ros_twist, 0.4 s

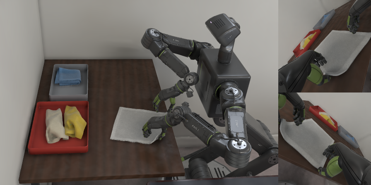R 289 6 838, 9 -1 -100, 99 -8 9, 44, tips 15 19 124, 21 77 125, 4 78 125, -12 75 122, -28 77 109. L 364 196 838, 6 -6 -100, -82 57 -8, 40, tips 15 -20 124, 21 -74 125, 4 -74 125, -13 -74 122, -28 -77 109. Base. Camera 647 1441 1935, -13 -82 -56, -99 12 6

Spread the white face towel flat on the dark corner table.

right_twist: {linear: {x: 0.004, y: -0.002, z: 0.049}, angular: {x: 0.01, y: 0.03, z: 0.00}}
right_gripper: {position: 0.058}
right_thumb: {thumb_x: 0.000, thumb_y: -0.013, thumb_z: 0.000}
right_index: {index_x: 0.000, index_y: 0.014, index_z: 0.000}
right_middle: {middle_x: 0.000, middle_y: 0.013, middle_z: 0.000}
right_ring: {ring_x: 0.000, ring_y: 0.013, ring_z: 0.000}
right_little: {little_x: 0.000, little_y: 0.015, little_z: 0.000}
left_twist: {linear: {x: 0.003, y: -0.001, z: 0.050}, angular: {x: 0.01, y: 0.02, z: 0.04}}
left_gripper: {position: 0.057}
left_thumb: {thumb_x: 0.000, thumb_y: 0.018, thumb_z: 0.000}
left_index: {index_x: 0.000, index_y: -0.021, index_z: 0.000}
left_middle: {middle_x: 0.000, middle_y: -0.019, middle_z: 0.000}
left_ring: {ring_x: 0.000, ring_y: -0.019, ring_z: 0.000}
left_little: {little_x: 0.000, little_y: -0.019, little_z: 0.000}
cmd_vel: {linear: {x: 0.000, y: 0.000}, angular: {z: 0.000}}
